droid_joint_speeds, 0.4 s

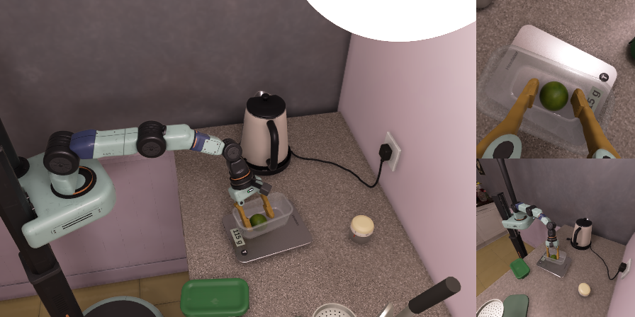R joints 28 76 38 -27 50 79, 450 -297 48, 10 -45 -89, -99 1 -12, 58. Torso joints 830. Camera -62 -942 1080, 41 59 -70, 82 -57 0

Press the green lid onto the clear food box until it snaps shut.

[-0.02, -0.39, 0.26, 0.04, 0.13, -0.06, 0.42, 0.000]
